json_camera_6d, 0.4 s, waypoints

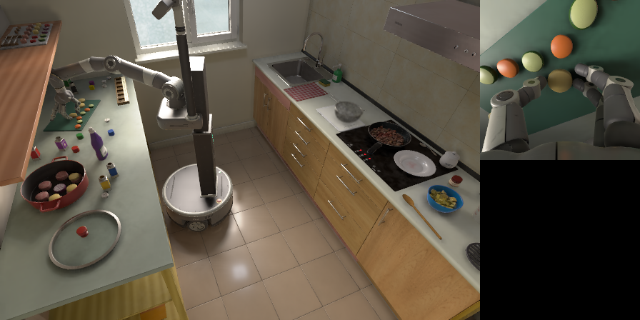R -1170 -325 1931, -1 73 68, -52 58 -63, 50, tips 0 -38 176, 30 35 178, 0 35 178, -30 124 158. Base. Camera 1122, 0 -73 -68
{"arm": {"position": [-1.170, -0.325, 1.931], "rotation": [0.856, 0.357, -0.375, -0.518, 0.583, -0.626], "gripper": 0.050, "thumb": [0.000, -0.038, 0.176], "index": [0.030, 0.035, 0.178], "middle": [0.000, 0.035, 0.178], "ring": [-0.030, 0.124, 0.158]}, "base": [0.000, 0.000, 0.000]}

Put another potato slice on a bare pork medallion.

{"arm": {"position": [-1.170, -0.323, 1.931], "rotation": [0.856, 0.357, -0.374, -0.517, 0.582, -0.628], "gripper": 0.030, "thumb": [0.000, -0.032, 0.175], "index": [0.030, 0.030, 0.177], "middle": [0.000, 0.030, 0.177], "ring": [-0.030, 0.112, 0.167]}, "base": [0.000, 0.000, 0.000]}
